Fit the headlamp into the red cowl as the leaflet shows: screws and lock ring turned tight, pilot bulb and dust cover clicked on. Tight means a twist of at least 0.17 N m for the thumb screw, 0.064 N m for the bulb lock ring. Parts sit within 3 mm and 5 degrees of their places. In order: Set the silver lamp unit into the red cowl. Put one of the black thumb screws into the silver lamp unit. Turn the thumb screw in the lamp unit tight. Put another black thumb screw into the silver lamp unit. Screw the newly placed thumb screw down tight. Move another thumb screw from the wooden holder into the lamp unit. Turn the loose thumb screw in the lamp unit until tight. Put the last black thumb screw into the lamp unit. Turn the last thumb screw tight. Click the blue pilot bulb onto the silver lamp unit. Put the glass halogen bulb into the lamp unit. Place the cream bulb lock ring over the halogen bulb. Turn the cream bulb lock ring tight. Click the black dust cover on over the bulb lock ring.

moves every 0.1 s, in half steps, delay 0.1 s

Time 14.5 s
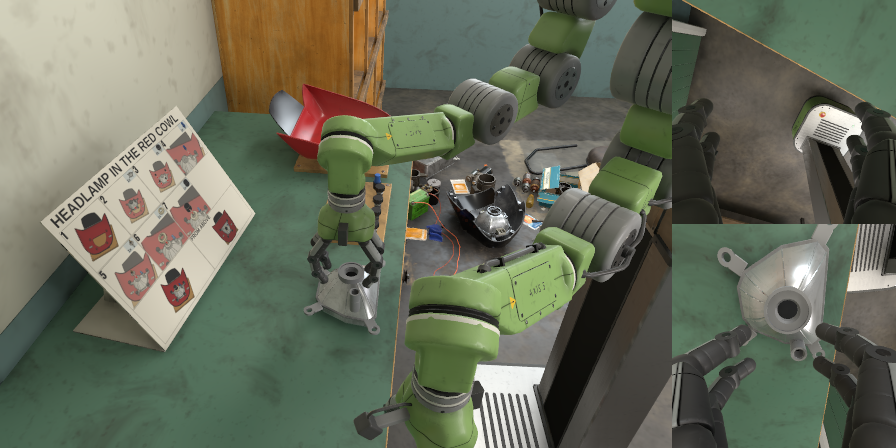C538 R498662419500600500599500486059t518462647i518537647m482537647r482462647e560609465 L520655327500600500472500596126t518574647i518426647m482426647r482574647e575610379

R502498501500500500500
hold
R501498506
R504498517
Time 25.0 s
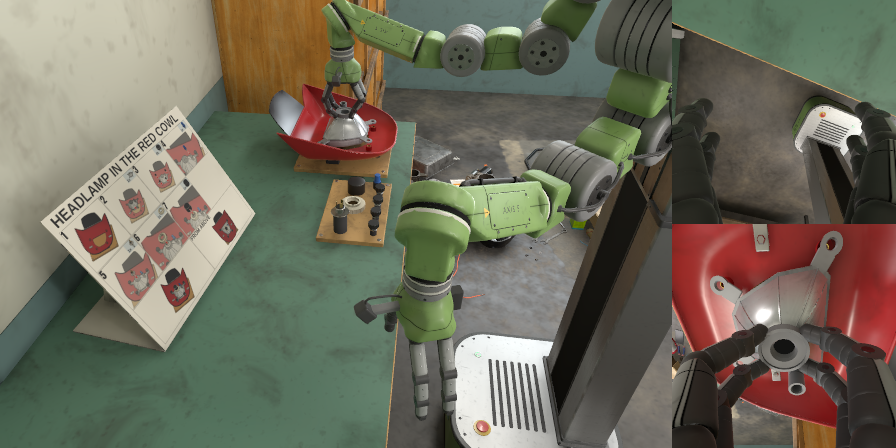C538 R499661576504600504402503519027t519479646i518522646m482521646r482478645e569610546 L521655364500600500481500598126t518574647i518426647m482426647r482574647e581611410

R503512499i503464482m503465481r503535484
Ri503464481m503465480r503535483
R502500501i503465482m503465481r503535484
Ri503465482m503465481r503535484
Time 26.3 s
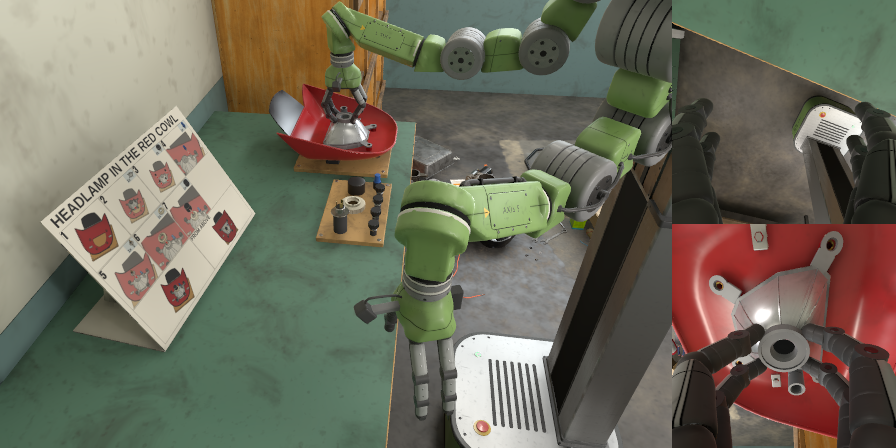C538 R499664576504600504402503520034t519475646i518525646m482525646r482474646e569612546 L521655364500600500481500598126t518574647i518426647m482426647r482574647e581611410

Rt499493500i500508500m500507500r500493500
R502498501i500503500r500498500
R504484498500494500500t500507501i500493501m500492501r500507501
R504460493500486500500t500511501i500489501m500489501r500511501
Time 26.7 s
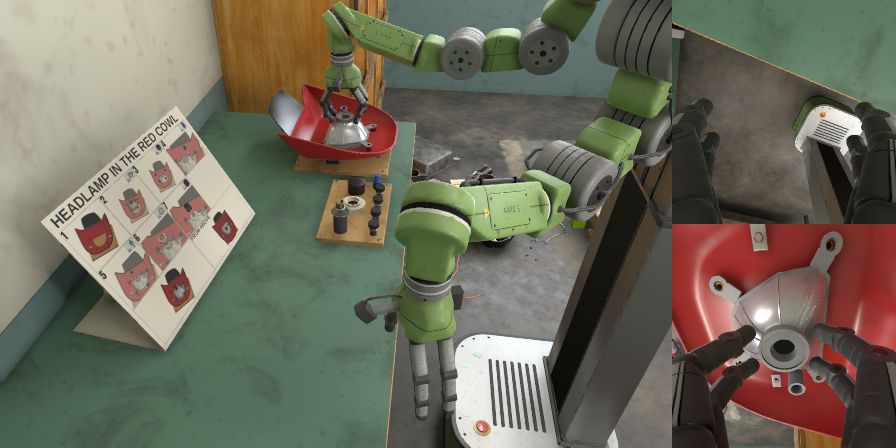C538 R499664576504600504402503520051t518467646i518533646m482533646r482467646e569611546 L521655364500600500481500598126t518574647i518426647m482426647r482574647e581611410

R511450471498462499500t500511500i500488500m500489500r500511500
R522462443497428498500t500507498i500489497m500489497r500511497
R528480421495404497500t500502500i500498500m500497500r500502500
R531490413496396495500t500505499i500493498m500493498r500506498
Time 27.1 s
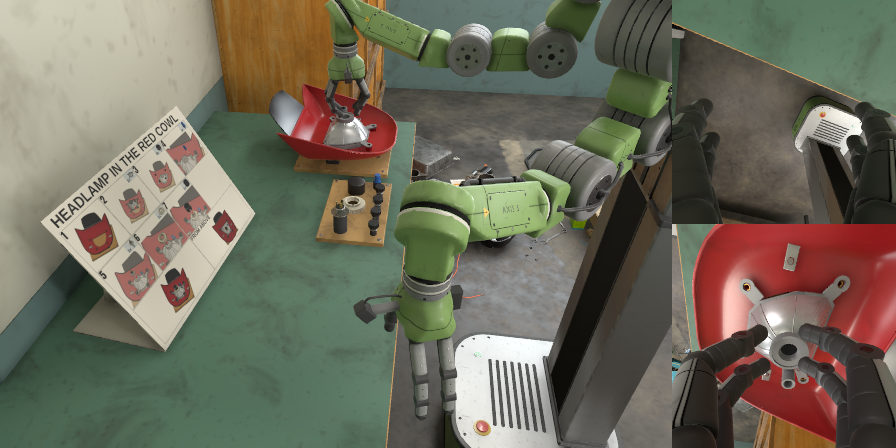C538 R502656568503600504401503483026t518479646i518520645m482520646r482479645e571609543 L521655364500600500481500598126t518574647i518426647m482426647r482574647e581611410

R530498410496394495500t500514495i500481493m500481493r500519493
R530502410495394497500t500502499i500497499m500496499r500503499
R529502412495394497500t500496501i500506502m500506502r500495502
R531500413495394497500t500491504
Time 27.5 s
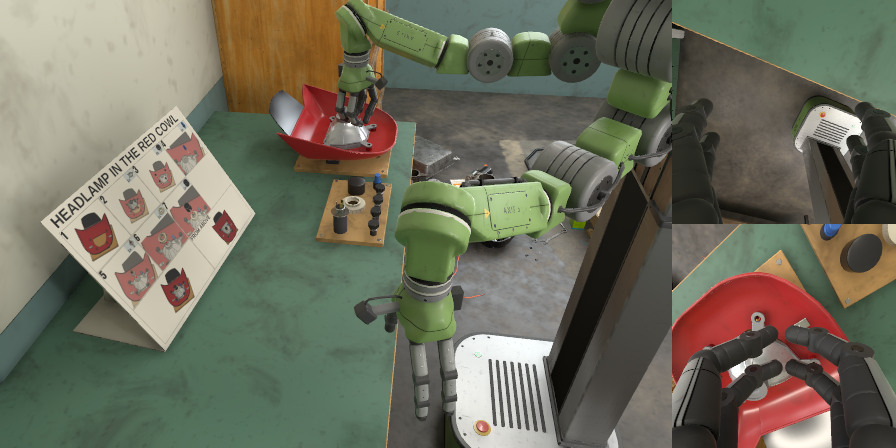C538 R507655549502600504440504420009t518486644i518511643m482510643r482489643e580609534 L521656364500600500481500598126t518574647i518426647m482426647r482574647e581611410

R531498413495394497500r500493503
R531498413497394498500
R529500412497396498500e526502474
R529504412497396498500e523514474 Le498500499
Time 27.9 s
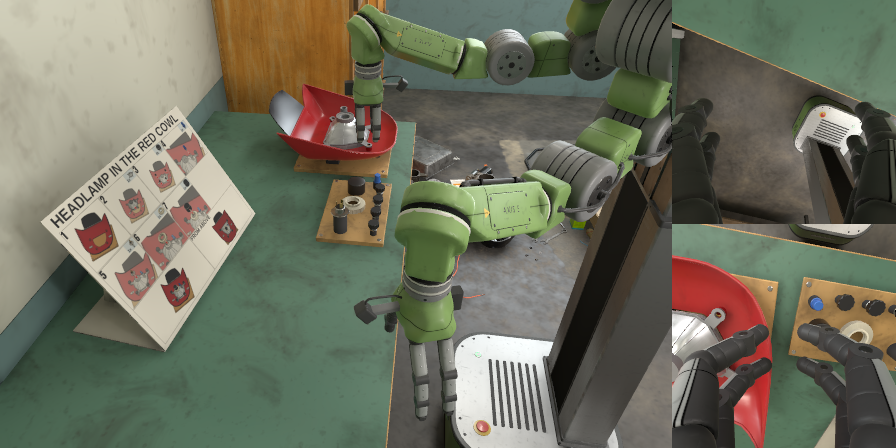C538 R513655531501600503512503401026t518479647i518521646m482520646r482479647e588607527 L521655364500600500481500598126t518574647i518426647m482426647r482574647e581611410

R530510415497394498500
R529524419497394498500
R522544438496396500500
R514566466497400501500
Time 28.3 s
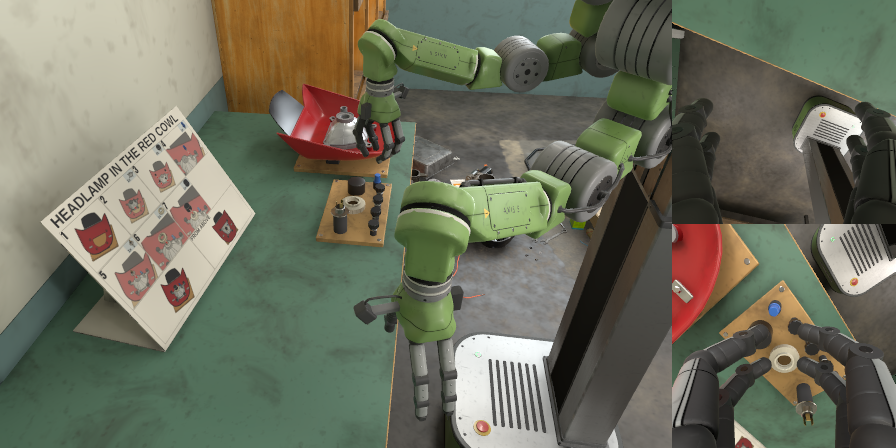C538 R518659513501600502577501436026t518479647i518521646m482521646r482479647e593609523 L521656364500600500481500598126t518574647i518426647m482426647r482574647e581611410

R507570488497418501500
R503560499497446501500
R501538503499472502500
R501518503
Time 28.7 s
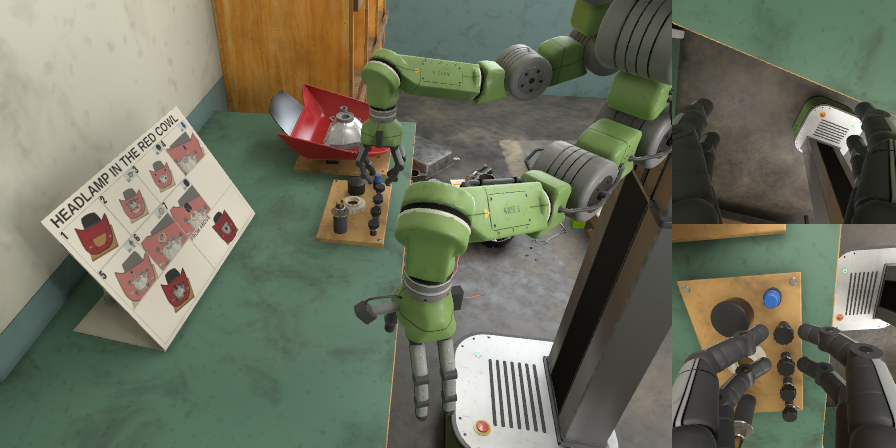C538 R519672510500600500598500482026t518479647i518521646m482521646r482479647e595614522 L521656364500600500481500598126t518574647i518426647m482426647r482574647e581611410

R503504502
hold
hold
hold
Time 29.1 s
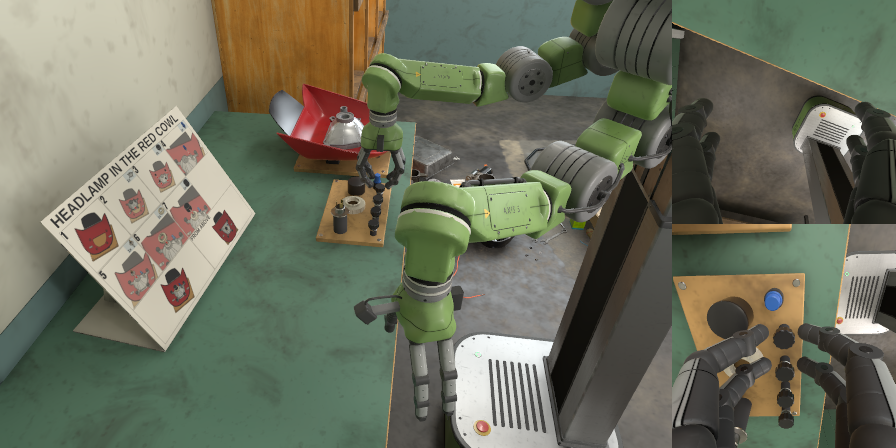C538 R519673510500600501599500484026t518479647i518521646m482521646r482479647e596615522 L522656364500600500481500598126t518574647i518426647m482426647r482574647e581611410

hold
R501500503
hold
R502498504
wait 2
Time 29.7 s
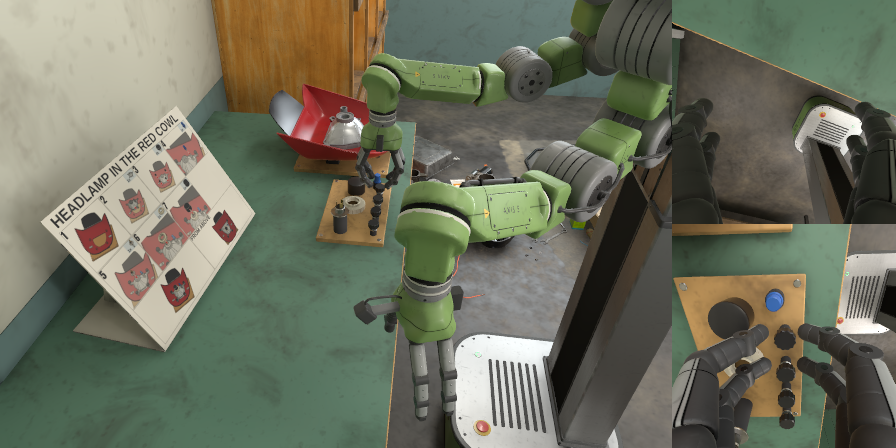C538 R519673510500600500599500484026t518479647i518521646m482521646r482479647e596615522 L521656364500600500481500598126t518574647i518426647m482426647r482574647e581611410

R503514502
R503526502
R504530500498500499500
R502522501
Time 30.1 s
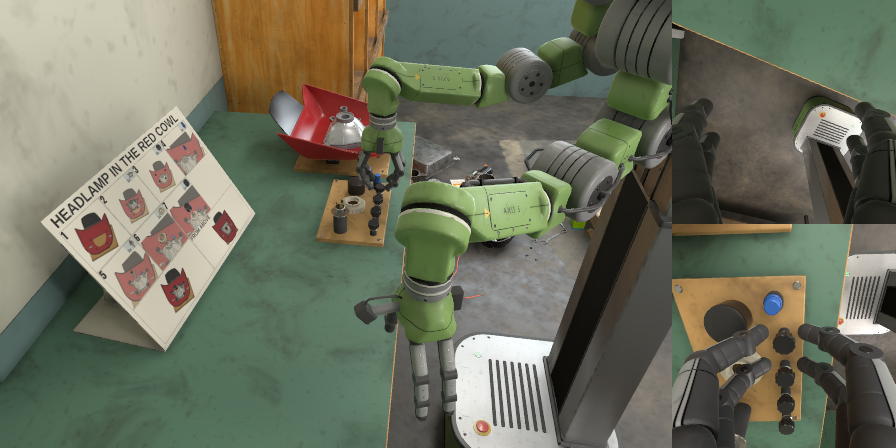C538 R519676511500600501599500484026t518479647i518521646m482521646r482479647e596616522 L521656364500600500481500598126t518574647i518426647m482426647r482574647e581611410

R502512501
R502504501
hold
Rt500504500i500498501m500498501r500503500
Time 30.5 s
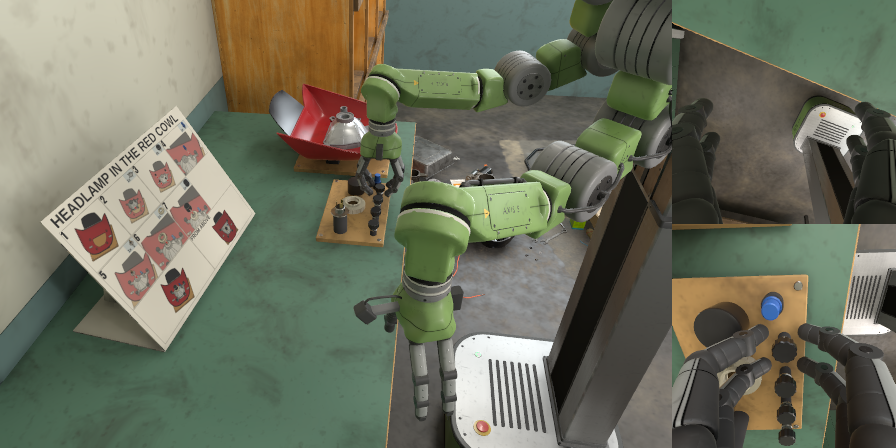C538 R519679510500600500599500484026t518479647i518521646m482521646r482479647e596617522 L521656364500600500481500598126t518574647i518426647m482426647r482574647e581611410

Rt500506500i500496501m500496501r500505500
Rt500506500m500495500r500505500
Rt500506500i500494500m500494500r500505500
Rt500506500i500494500m500494500r500505500
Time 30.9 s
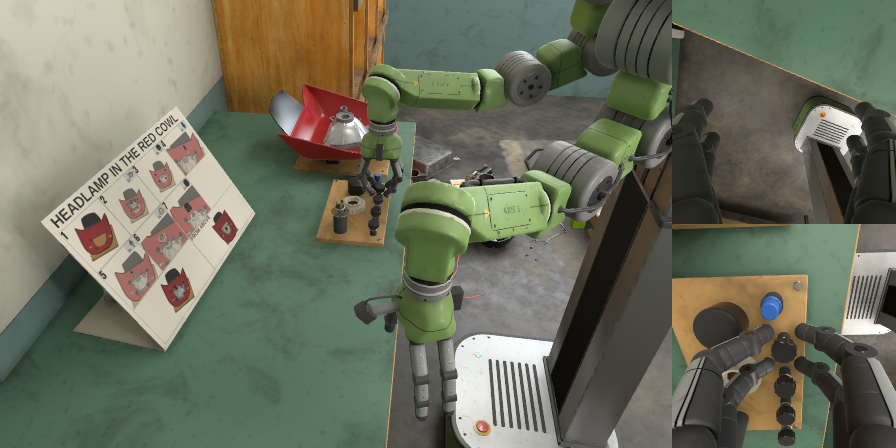C538 R519679510500600500599500484017t518485647i518518647m482517647r482483647e596617522 L521656364500600500481500598126t518574647i518426647m482426647r482574647e581611410

Rt500506500i500494500m500494500r500505500
Rt500506500i500494500m500494500r500506500
Rt500506500i500494500m500494500r500506500
Rt500505500i500493500m500494500r500506500
